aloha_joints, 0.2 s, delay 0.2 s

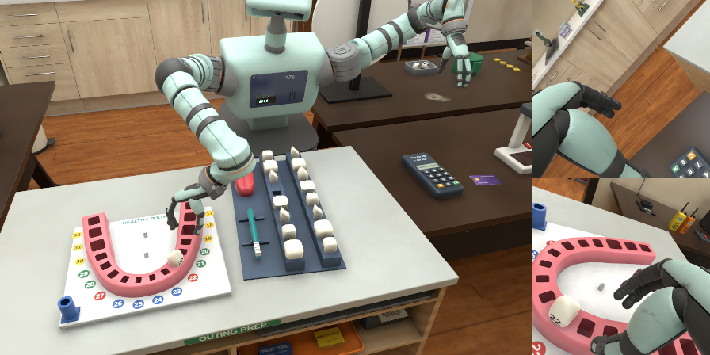R joints 122 50 -123 64 -122 118 -61, 641 -359 109, 25 -18 -95, -57 -82 0, 44, tips 13 11 104, 18 68 105, 3 67 105. L joints 98 124 -53 116 136 -92 51, 417 414 293, 0 0 -100, -100 0 0, 81, tips 13 10 103, 18 -89 104, 3 -90 105. Torso joints 148. Base. Camera 1347 -363 733, -79 21 -58, 26 97 0
[1.714, 2.169, -0.930, 2.023, 2.370, -1.600, 0.885, 1.00, 0.013, 0.010, 0.103, 0.018, -0.089, 0.104, 0.003, -0.090, 0.105, 2.133, 0.881, -2.140, 1.117, -2.132, 2.057, -1.069, 0.54, 0.013, 0.011, 0.104, 0.018, 0.068, 0.105, 0.003, 0.067, 0.105, 0.148, 0.000, 0.000, 0.000]

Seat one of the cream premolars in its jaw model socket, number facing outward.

[1.711, 2.167, -0.937, 2.026, 2.361, -1.590, 0.883, 1.00, 0.013, 0.010, 0.103, 0.018, -0.089, 0.104, 0.003, -0.090, 0.105, 2.240, 0.999, -2.065, 1.632, -2.125, 2.126, -0.870, 0.56, 0.013, 0.010, 0.104, 0.018, 0.068, 0.105, 0.003, 0.067, 0.105, 0.150, 0.000, 0.000, 0.000]
